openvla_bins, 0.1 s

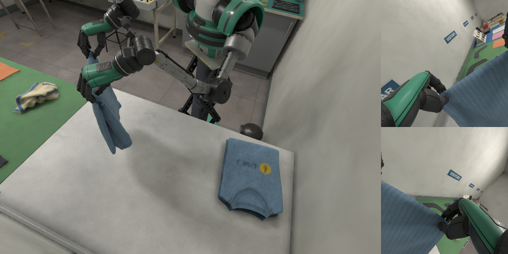R -374 -273 673, -38 71 60, -85 -1 -53, 4, tips 18 41 123, 21 61 126, 3 58 126, -12 53 122, -27 55 109. L -301 -105 557, -44 58 69, 84 1 54, 1, tips 14 -43 122, 16 -61 126, 4 -59 126, -12 -52 122, -27 -54 109. Base. Camera 856, 7 -58 -81

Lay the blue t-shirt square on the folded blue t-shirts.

128 128 128 128 128 128 0 128 128 128 128 128 128 128 128 128 128 128 128 128 128 128 128 128 128 128 128 128 0 128 128 128 128 128 128 128 128 128 128 128 128 128 128 128 129 130 133
